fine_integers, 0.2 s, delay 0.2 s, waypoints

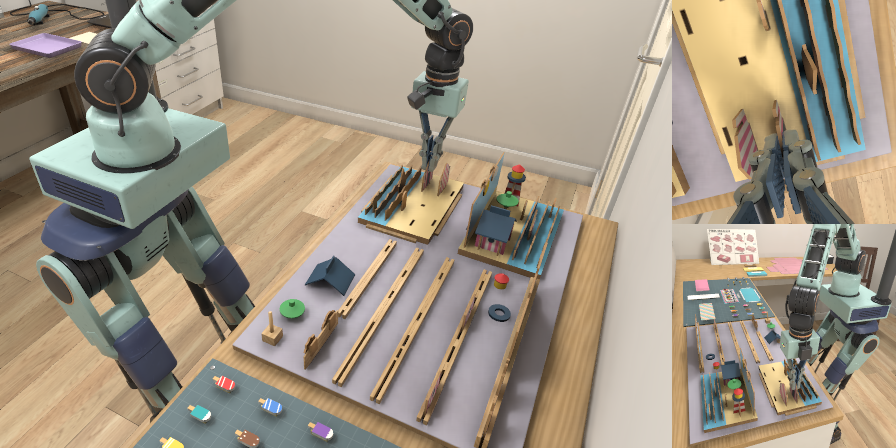R 439 409 89, -1 0 -100, -100 0 1, 2. Base. Camera 718 -564 662, -37 71 -60, 88 47 1
43928,40875,8939,22218,-22161,-141,171,0,0,0

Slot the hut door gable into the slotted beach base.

43896,40883,9301,22158,-22103,-181,0,-5,-4,0
